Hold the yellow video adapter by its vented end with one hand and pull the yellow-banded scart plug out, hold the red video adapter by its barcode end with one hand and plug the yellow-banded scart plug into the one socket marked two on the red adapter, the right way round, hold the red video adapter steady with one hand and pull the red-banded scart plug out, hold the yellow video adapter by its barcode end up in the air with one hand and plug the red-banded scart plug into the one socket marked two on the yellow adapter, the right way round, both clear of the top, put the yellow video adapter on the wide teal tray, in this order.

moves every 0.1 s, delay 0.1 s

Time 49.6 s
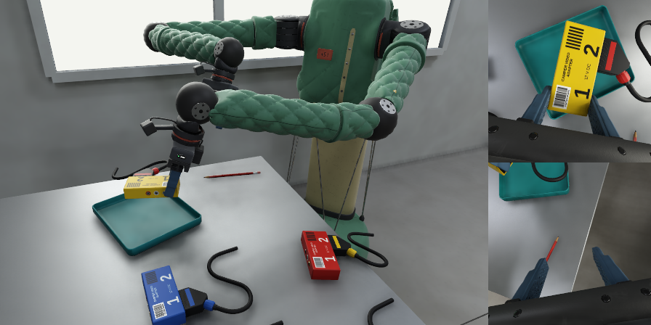C527 R472596494474591467423501564070e415547616 L453609425467594497488499599054e585579478

R502497500 L495519500
L500513501500499501500
L502506501
hold
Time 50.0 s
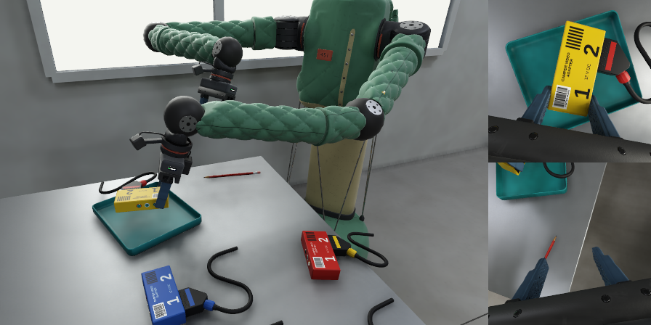C527 R472595494474591467423500564070e415547616 L450617425467594494482500598054e583582480

R501498501
L501498501
hold
hold
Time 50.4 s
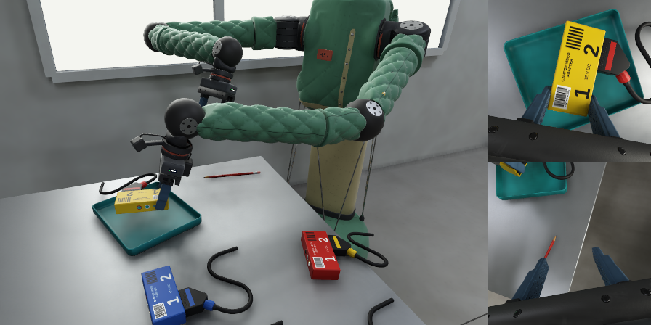C527 R472595495474591467423501564070e415547616 L449618425467594494482500598054e583582480

L502497501
R503498499
hold
hold
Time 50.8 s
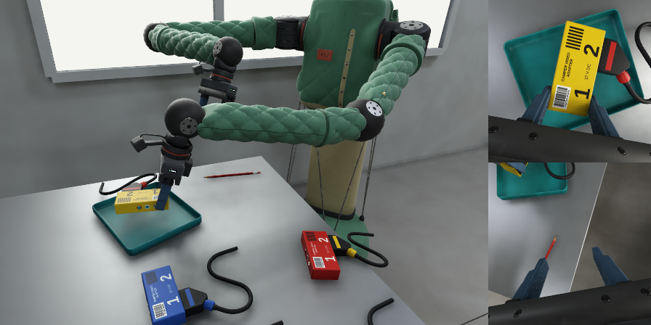C527 R473595494474591467423501564070e415547615 L450618425467594494482500598054e583582480

hold
L503506501
R502499500 L504515501
R502499500 L504520501
